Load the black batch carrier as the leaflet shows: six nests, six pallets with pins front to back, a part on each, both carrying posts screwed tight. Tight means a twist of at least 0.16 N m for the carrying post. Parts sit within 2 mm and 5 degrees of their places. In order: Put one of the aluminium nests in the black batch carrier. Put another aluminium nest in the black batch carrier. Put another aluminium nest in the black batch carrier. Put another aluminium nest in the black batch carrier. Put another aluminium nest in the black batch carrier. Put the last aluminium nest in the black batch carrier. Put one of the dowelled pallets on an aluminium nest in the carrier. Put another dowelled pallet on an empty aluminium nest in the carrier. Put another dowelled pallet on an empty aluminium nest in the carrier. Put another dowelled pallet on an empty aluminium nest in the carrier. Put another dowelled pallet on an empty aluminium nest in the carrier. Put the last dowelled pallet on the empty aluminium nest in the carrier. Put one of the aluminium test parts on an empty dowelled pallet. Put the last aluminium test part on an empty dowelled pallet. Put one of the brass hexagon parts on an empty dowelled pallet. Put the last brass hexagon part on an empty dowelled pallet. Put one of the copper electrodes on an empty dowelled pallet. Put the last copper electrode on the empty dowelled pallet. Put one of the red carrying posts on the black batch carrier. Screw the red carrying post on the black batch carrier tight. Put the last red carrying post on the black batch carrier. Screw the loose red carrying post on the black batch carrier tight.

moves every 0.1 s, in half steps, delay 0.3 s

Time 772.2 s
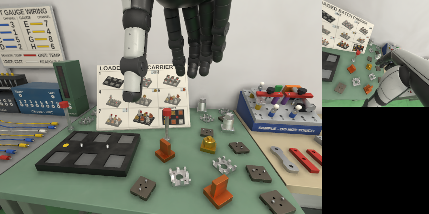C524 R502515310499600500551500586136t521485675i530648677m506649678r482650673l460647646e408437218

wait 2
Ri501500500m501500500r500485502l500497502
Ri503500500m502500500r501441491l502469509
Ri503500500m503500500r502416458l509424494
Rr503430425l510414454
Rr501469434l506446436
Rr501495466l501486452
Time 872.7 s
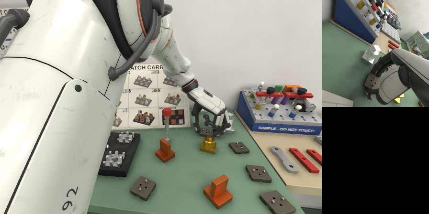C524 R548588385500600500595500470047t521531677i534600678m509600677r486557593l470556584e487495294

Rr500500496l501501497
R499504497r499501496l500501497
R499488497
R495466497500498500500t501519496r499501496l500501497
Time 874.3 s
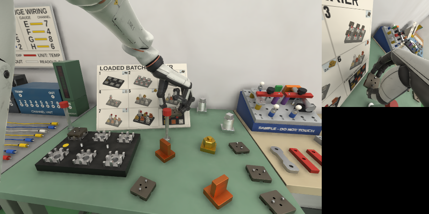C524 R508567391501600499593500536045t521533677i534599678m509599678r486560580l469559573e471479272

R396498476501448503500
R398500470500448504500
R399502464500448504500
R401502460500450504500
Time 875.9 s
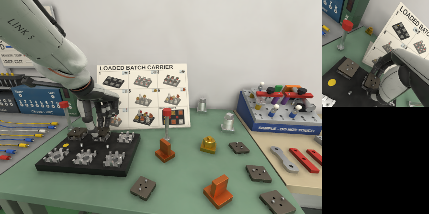C524 R443576370500600499509501600045t521533677i534599678m509599678r486560580l469559573e468472244

hold
R503496499
hold
hold
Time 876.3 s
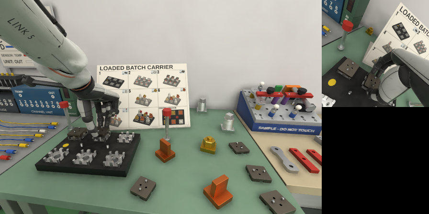C524 R443576370500600499508501600045t521533677i534599678m509599678r486560580l469559573e468472244

hold
R500500500500502500500
R500504500500504500500
R501504498500504500500t503519496m499491496r499501499
R503504499
R503506499
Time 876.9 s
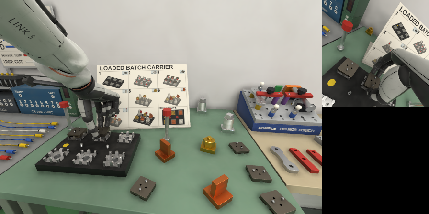C524 R443576370500600499508501600045t521533677i534599678m509599678r486560580l469559573e468472244

R501508498
R501506498
hold
hold
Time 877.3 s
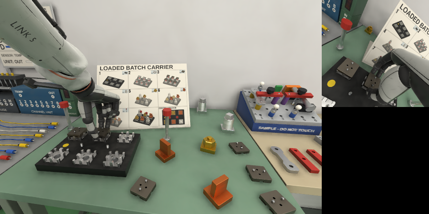C524 R443577370500600499510501599045t522532677i534599678m509599677r485561579l469559573e468472245

Rt501514497i499492498m500493498
R501498498t500505499i500497499m500498499
R501496498t500499500i500501500m500501500
R501494498t500499500i500501500m500501500
Rt500498500i500502500m500501500
Rt500498500i500502500m500502500
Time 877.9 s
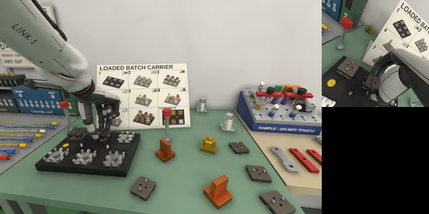C524 R443578370500600499510501599047t521532677i534600678m509600677r485561579l469559573e468472245

Rt500495500i500506500m500506500r500499502l500499502
Rt500495500i500506500m500507500r501496504l500500504
Rm500504501r500498509l501497507
R501496498i499501500r500499506l502496506
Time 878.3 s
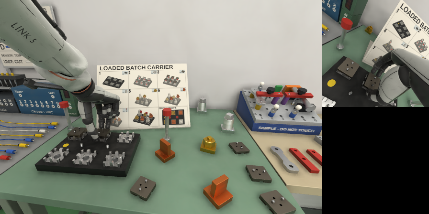C524 R443578370500600499510501599054t521529677i534604678m509604677r485560580l469559573e468472245

R501484498r500500504l501498506
R504466497r500500503l501499504
R511440492r500500503
R525418484500498500500r500500503l501500502
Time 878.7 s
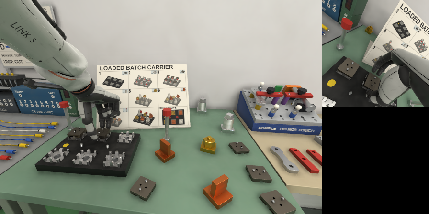C524 R443577370500600499510501599061t521525677i534608678m509608678r486558588l470556580e468472245

R552412472r500500503
R575422460500496500500r500500503l500500501
R594438454
R605456451497496501500
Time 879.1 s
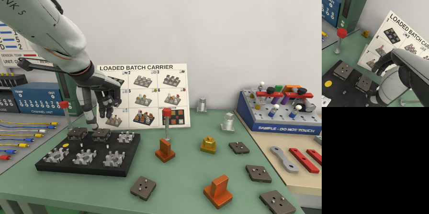C524 R447563368500600500509500600061t521525677i533608678m509608678r486557591l470555584e469472238

R611472454497494501500
R615480459498494499500
R618490465498496499500
R621496469498496499500
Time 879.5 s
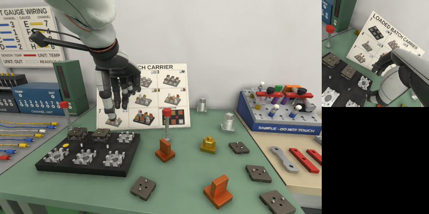C524 R468551359499600500506500600061t521525677i533608678m509608678r486557593l470555584e470473224

R624498475497494496500
R621500481497494496500
R623502489498496499500
R623502493498496499500
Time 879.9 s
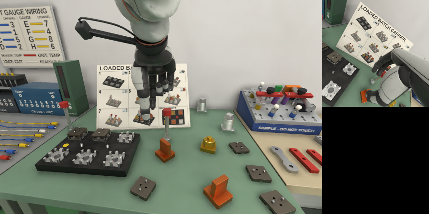C524 R493549351498600501501499600061t521525677i533608678m509608678r486557593l470555584e464474221

R625504501499496497500
R623506505499496497500
R620514510499496497500
R619522516499496497500
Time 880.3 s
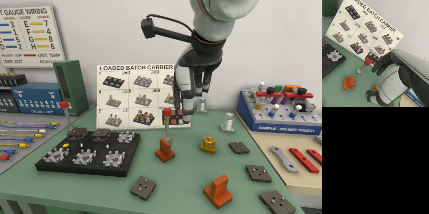C524 R520549349498600500497499600061t521525677i533608678m509608678r486557593l470555584e466472232

R614532522499496497500
R609544527501496498500
R597564527501496498500
R583580524
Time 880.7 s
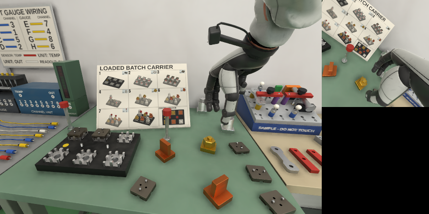C524 R547552353499600500493500600061t521525677i533608678m509608678r486557593l470555584e479473247

R556586518
R534586512502500497500
R515566506
R503540499
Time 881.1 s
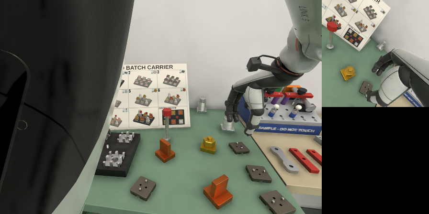C524 R567567358498600499490500600061t521525677i533608678m509608678r486557594l470555584e497480260

R497518498
R497502498501500498500
R498498499
hold
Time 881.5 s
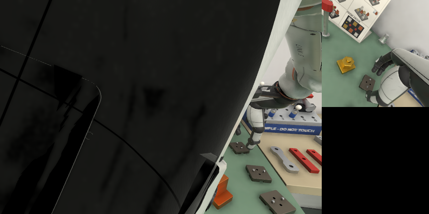C524 R570580359499600500490500600061t521525677i533608678m509608678r486557594l470555584e504483265

hold
hold
R497498498
R496498500
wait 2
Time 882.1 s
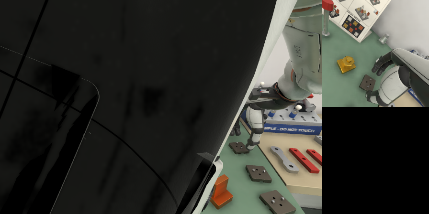C524 R570581359499600500490500599061t521525677i533608678m509608678r486557594l470555584e503483265

hold
R497514496
R497530496
R498538499
R498534499
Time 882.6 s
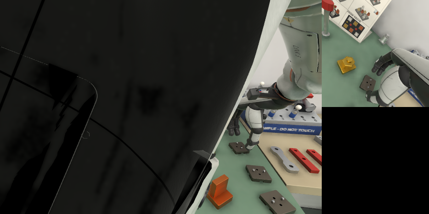C524 R570581360499600500490500599061t521525677i533608678m509608678r486557594l470555584e503483265

R497520498
hold
hold
R499506497t501505500i500494500m500495500
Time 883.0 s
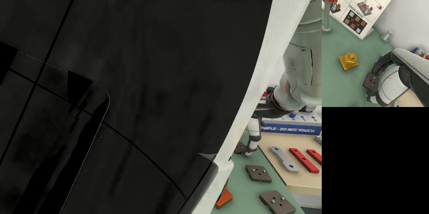C524 R570588359499600500490500600061t521525676i533607678m509607678r486557594l470555584e505484266

hold
Rm500495500
Rt500505500i500494500m500495500
Ri500494500m500495500
Rt500505500i500494500m500500499
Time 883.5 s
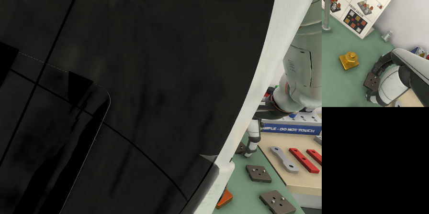C524 R570588359499600500490500600056t521526677i533603678m509603678r486557594l470555584e505484266

Rt500506500i500493500m500502500
Ri500498500
Rt501505499i500496499m500497500
Rt501512498i499493498m500493499r500500497l501501497
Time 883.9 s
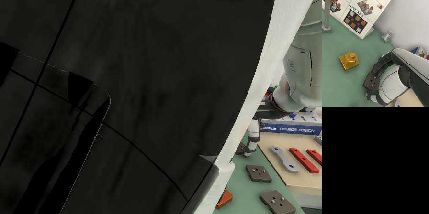C524 R570588359499600500490500600050t521528677i534599679m509599678r486557594l470555584e505485266

Rt502519496i499489497m500490497r500500496l501501496
Rt502520496i499489497r500500496
Rt502521495i499488497m500492497r500500496l501501496
Rt502521496r500500496
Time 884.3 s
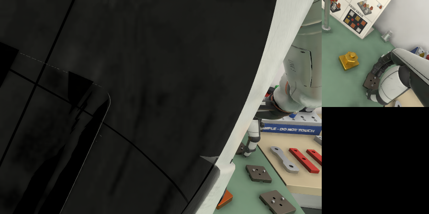C524 R570588359499600500490500600048t521530677i534598679m509599678r486557593l470556584e505485266

Rr500501496l501501497
R497496498r500501496l500501497
R497478498
R480454487r499501496l500501497
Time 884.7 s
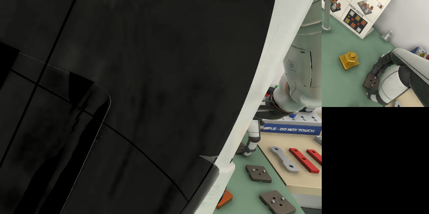C524 R570588359499600500490500600046t521530676i534597678m509597677r486557587l470557578e505485266

R455436466500502500500
R426438447500504500500r499501497l500501497
R406450438500504500500
R395464439500504500500r500502498
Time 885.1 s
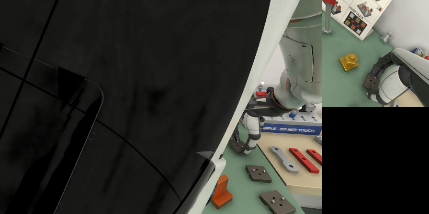C524 R568584358499600500490500600045t521531677i534597678m509598677r486558583l470558575e502483264

R386472445497506501500
R379474455496506503500
R376476467498504503500
R374480480499504502500
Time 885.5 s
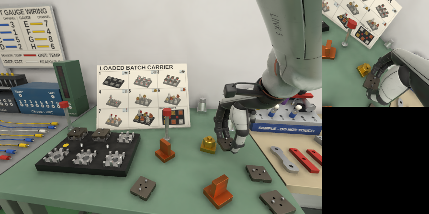C524 R546573345500600501494499600045t521531677i534597678m509598677r486560580l469559572e478473245

R371482497499506502500
R373484514498506503500
R379486528498506503500
R381490545499506502500
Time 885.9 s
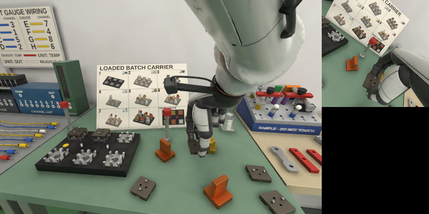C524 R519569338501600501499499600045t521531677i534597678m509597677r486560580l469559572e461473226

R385492557499504502500
R392498570501504503500
R400504579503504504500
R411514581503504504500
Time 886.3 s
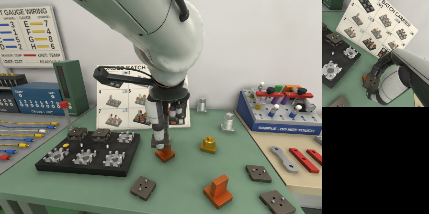C524 R493566346501600499505501600045t521531677i534597678m509598677r486560580l469559572e464474220

R422526578503504502500
R445534557
R473536528
R493526508503500502500
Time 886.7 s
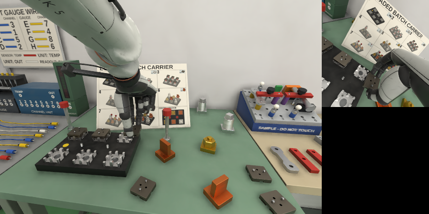C524 R474568361500600498508501600045t521531677i534597678m509598677r486560580l469559572e469472230

R500510500
hold
hold
hold
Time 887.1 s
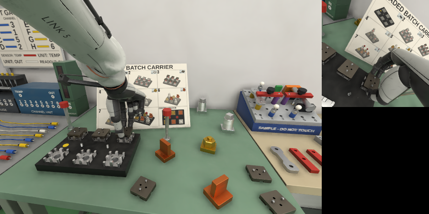C524 R467575368500600499509501600045t521531677i534597678m509598677r486560580l469559572e470472239

hold
R503498499
R505498498
hold
hold
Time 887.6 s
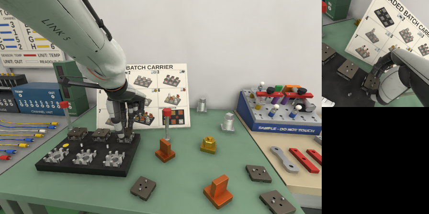C524 R467576368500600500509500600045t521531677i534597678m509598677r486560580l469559572e470472239

hold
R501500498500502500500t503521496r500501499
R503502499
R503504499500502500500
R501504498
